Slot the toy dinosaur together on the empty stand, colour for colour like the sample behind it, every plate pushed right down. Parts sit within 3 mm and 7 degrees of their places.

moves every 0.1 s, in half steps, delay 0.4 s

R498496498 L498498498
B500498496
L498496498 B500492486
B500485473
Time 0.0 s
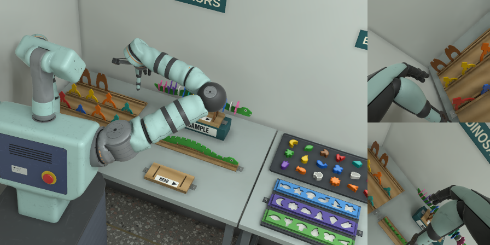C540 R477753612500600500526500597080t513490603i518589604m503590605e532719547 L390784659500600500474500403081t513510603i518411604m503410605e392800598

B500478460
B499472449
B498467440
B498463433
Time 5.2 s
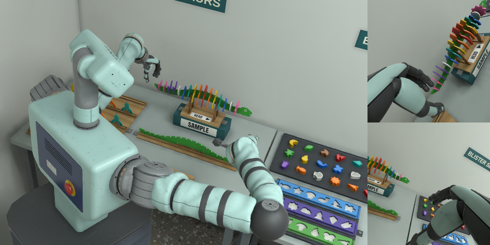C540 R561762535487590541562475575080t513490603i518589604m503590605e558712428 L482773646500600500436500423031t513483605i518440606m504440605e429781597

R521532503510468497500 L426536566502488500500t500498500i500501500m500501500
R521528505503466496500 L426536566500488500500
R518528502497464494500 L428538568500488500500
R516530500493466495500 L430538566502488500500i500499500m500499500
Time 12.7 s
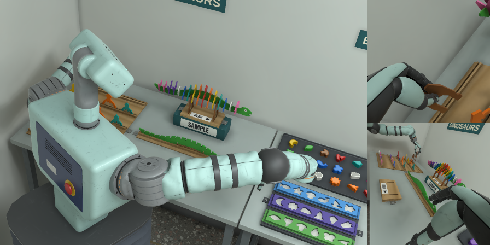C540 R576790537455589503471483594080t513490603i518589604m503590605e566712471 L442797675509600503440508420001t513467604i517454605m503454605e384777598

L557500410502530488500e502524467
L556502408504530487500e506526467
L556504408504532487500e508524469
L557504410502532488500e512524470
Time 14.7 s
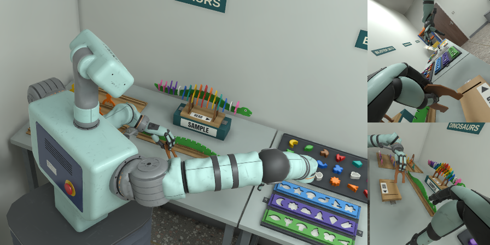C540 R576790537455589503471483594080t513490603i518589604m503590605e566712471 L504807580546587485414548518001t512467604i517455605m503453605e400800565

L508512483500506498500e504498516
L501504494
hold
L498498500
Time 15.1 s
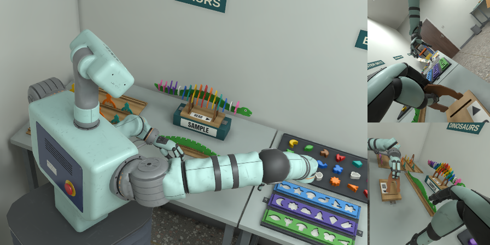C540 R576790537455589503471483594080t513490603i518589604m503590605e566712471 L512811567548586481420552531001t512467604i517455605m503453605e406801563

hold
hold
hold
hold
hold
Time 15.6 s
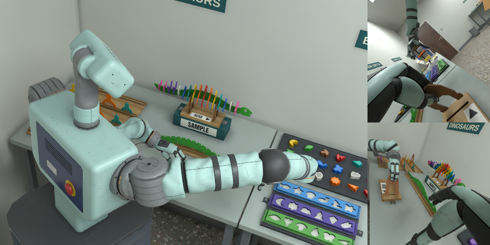C540 R576790537455589503471483594080t513490603i518589604m503590605e566712471 L513813566548585480421552532001t512467604i517455605m503453605e406801565

L496498501
hold
L496496501
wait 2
L496502503500496500500
L494504503500494500500
L492504503
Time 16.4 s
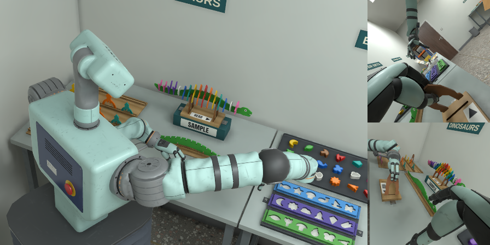C540 R576790537455589503471483594080t513490603i518589604m503590605e566712471 L513812566548585480421552532001t512467604i517455605m503453605e406801565

L488504504500498500500
L488502504
L490502503
L490502503
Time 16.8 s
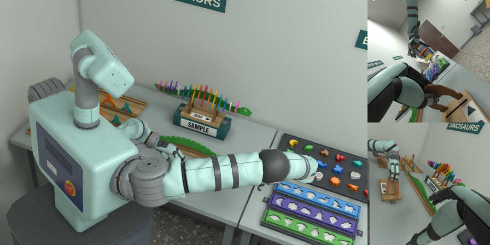C540 R576790537455589503471483594080t513490603i518589604m503590605e566712471 L512814567549585481420552530001t512467604i517455605m503453605e405801563

L490502503
hold
hold
hold
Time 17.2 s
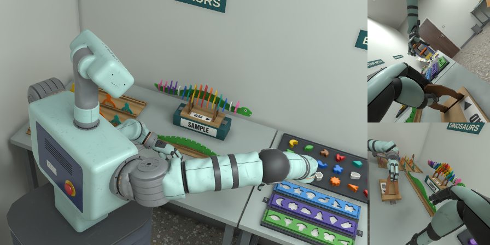C540 R576790537455589503471483594080t513490603i518589604m503590605e566712471 L510815567548585481420552530001t512467604i517455605m503453605e403801563

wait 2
L505494495504500512500
L511490490509500525500
L515488492512500531500
L517488492514500530500
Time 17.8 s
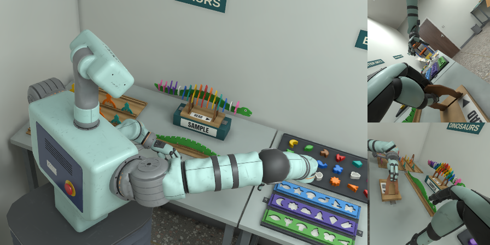C540 R576790537455589503471483594080t513490603i518589604m503590605e566712471 L510815568548585481420552530001t512467604i517455605m503453605e402801563

L519490491514500530500
L517492492512500531500
L517494492512500529500
L515496492511500525500e551478538
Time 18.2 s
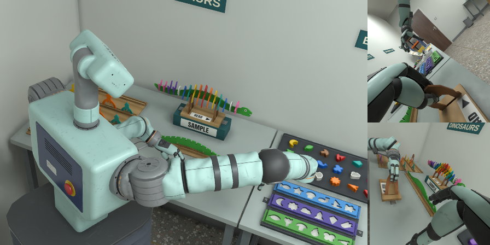C540 R576790537455589503471483594080t513490603i518589604m503590605e566712471 L512814567535593486413537533001t512467604i517455605m503453605e408800567

L513500492508500517500e536480531
L509504495503500510500
L506506497
L504504497500500498500
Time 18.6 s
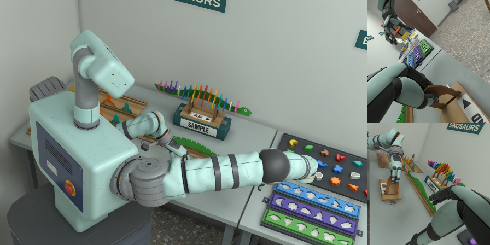C540 R576790537455589503471483594080t513490603i518589604m503590605e566712471 L516814565512599496407513535001t512467604i517455605m503453605e421798573

L502500498499500496500
hold
hold
Lt501497499i500503499m500502499
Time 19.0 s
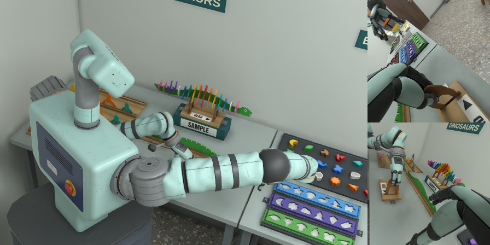C540 R576790537455589503471483594080t513490603i518589604m503590605e566712471 L518815564503600500406503535001t512467604i517455605m503453605e427795577

Lt500499500i500501500m500501500
Lt500501500i500499500m500499500
Lt500501500i500498500m500498500
Lt500502500i500498500m500497500
Lt500503500i500497500m500497500
Lt500506500i500494500m500494500
Lt500506500i500494500m500494500
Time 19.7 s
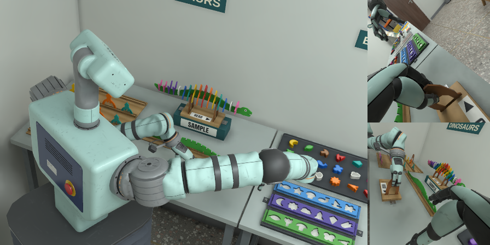C540 R576790537455589503471483594080t513490603i518589604m503590605e566712471 L519815564505600500407504535002t512468605i518454605m503453605e426795576

Li500495500m500496500
hold
hold
hold
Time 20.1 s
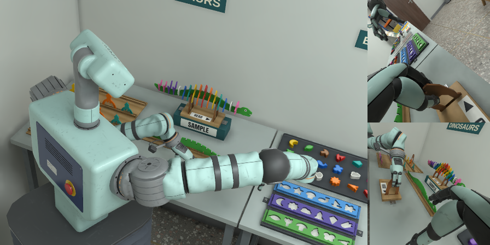C540 R576790537455589503471483594080t513490603i518589604m503590605e566712471 L519815564505600500407504535009t512471605i518451605m503450605e426795576

hold
hold
L498482498
L496464501
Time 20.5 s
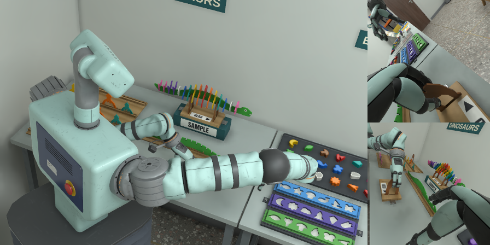C540 R576790537455589503471483594080t513490603i518589604m503590605e566712471 L519815564505600500407504535017t512475605i518446605m503446605e426795576

L493444505
L489430510500498500500
L483432520500494500500
L472440534498488500500e498486529
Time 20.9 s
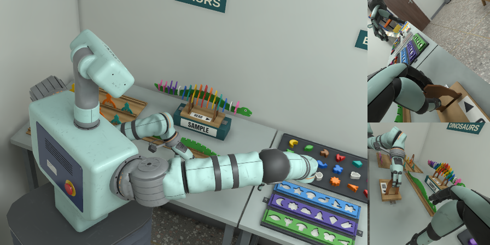C540 R576790537455589503471483594080t513490603i518589604m503590605e566712471 L519814564505600500407504535017t512476605i518446605m503446605e427795577

L457450552498482500500e478490529
L443460570500480502500e460490534
L436472579500476502500e448490533
L432480582500474500500e439490530
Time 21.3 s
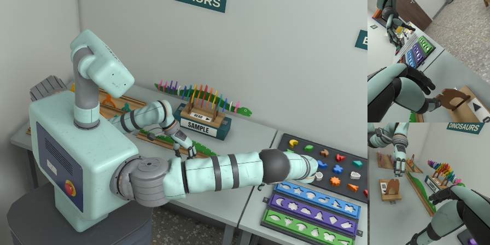C540 R576790537455589503471483594080t513490603i518589604m503590605e566712471 L517801566505600500406504533017t512476605i518446605m503446605e429792582

L432486584500474502500e435490525
L433490586498474502500e436488519
L433492586500474502500e437490512
L432496584500474502500e441490508
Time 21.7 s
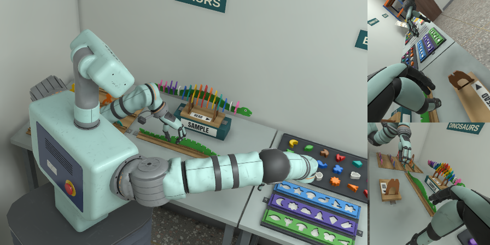C540 R576790537455589503471483594080t513490603i518589604m503590605e566712471 L506792581504600500402504518017t512476605i518446605m503446605e421790589

L432498584500472502500e442490504
L430498584500472500500e446490501
L432498584500474500500e452490500
L432500584500474502500e460490499
